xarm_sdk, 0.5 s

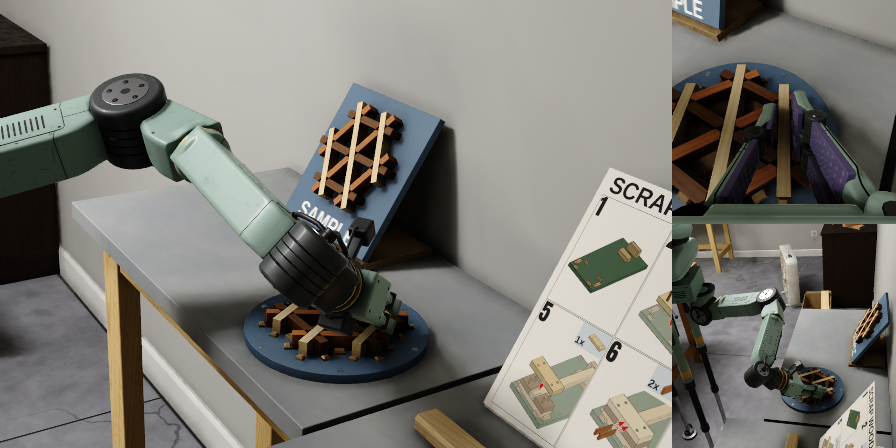R 693 -449 46, 78 24 -58, 30 -95 1, 15. Base. Camera -141 -1169 609, 67 64 -38, 71 -71 4
arm.set_servo_cartesian([692.6, -448.6, 46.2, 179.1, -54.6, 18.3])
arm.set_gripper_position(104)
base.move(0.0, 0.0, 0.0)

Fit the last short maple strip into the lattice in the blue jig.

arm.set_servo_cartesian([670.2, -455.5, 137.6, 179.0, -54.7, 18.4])
arm.set_gripper_position(420)
